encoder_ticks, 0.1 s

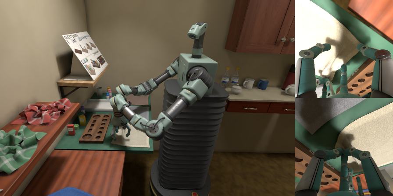R joints 50 -2 -54 77 90 -129 -16, 502 67 847, 0 12 -99, -50 86 10, 1, tips 0 -11 144, 6 4 143, -5 4 142. L joints 44 29 -44 95 104 -138 -24, 502 207 844, 0 -1 -100, 50 87 -1, 76, tips 0 46 147, 40 -23 146, -40 -23 147. Torso joints 410. Base. Camera 350 1054 1511, -2 -90 -43, -100 0 4
2622,2021,1438,2922,3067,580,1866,1,0,-11,144,6,4,143,-5,4,142,2553,2379,1544,3131,3228,477,1773,76,0,46,147,40,-23,146,-40,-23,147,410,0,0,2048

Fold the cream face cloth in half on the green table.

2614,2025,1451,2918,3055,602,1838,9,0,6,134,-14,-8,127,13,-7,127,2552,2370,1542,3121,3213,478,1768,76,0,46,147,40,-23,146,-40,-23,147,410,0,0,2048
